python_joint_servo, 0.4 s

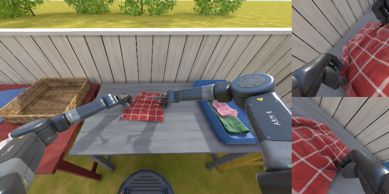R joints 95 24 -128 83 50 -40 86, 587 -136 795, -1 0 -100, 100 4 -1, 0, tips 14 46 123, 22 52 126, 4 47 124, -13 47 121, -28 49 109. L joints 59 38 -76 85 32 -37 43, 604 143 802, 22 -8 -97, -91 35 -24, 34, tips 16 -22 124, 21 -71 125, 4 -72 125, -12 -67 121, -27 -69 109. Torso joints 291. Base. Head 0 43. Camera 95 1 1383, 70 0 -71, 0 -100 0
right.servo_j([1.650, 0.427, -2.233, 1.442, 0.880, -0.696, 1.504])
right.gripper.move(0.000)
right.move_thumb(0.014, 0.046, 0.123)
right.move_index(0.022, 0.052, 0.126)
right.move_middle(0.004, 0.047, 0.124)
right.move_ring(-0.013, 0.047, 0.121)
right.move_little(-0.028, 0.049, 0.109)
left.servo_j([1.029, 0.663, -1.325, 1.484, 0.557, -0.649, 0.755])
left.gripper.move(0.034)
left.move_thumb(0.016, -0.022, 0.124)
left.move_index(0.021, -0.071, 0.125)
left.move_middle(0.004, -0.072, 0.125)
left.move_ring(-0.012, -0.067, 0.121)
left.move_little(-0.027, -0.069, 0.109)
torso.move(0.291)
base.move(0.000, 0.000, 0.000)
head.move(0.000, 0.750)

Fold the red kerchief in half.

right.servo_j([1.643, 0.424, -2.234, 1.436, 0.878, -0.694, 1.505])
right.move_thumb(0.020, 0.077, 0.106)
right.move_index(0.019, 0.030, 0.116)
right.move_middle(0.005, 0.040, 0.120)
left.servo_j([1.025, 0.669, -1.320, 1.483, 0.554, -0.649, 0.759])
left.gripper.move(0.040)
left.move_thumb(0.015, -0.018, 0.125)
left.move_index(0.021, -0.075, 0.126)
left.move_middle(0.004, -0.075, 0.126)
left.move_ring(-0.012, -0.076, 0.121)
left.move_little(-0.027, -0.078, 0.109)
